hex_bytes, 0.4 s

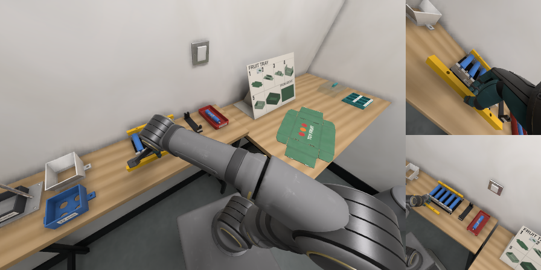R -160 396 284, 0 100 0, -54 0 84, 9, tips 12 28 104, 17 49 105, 4 50 105. Camera 479, 0 73 69, 100 0 0

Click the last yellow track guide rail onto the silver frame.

6C7AF785F7E780B816FFF800800800800800800800800800
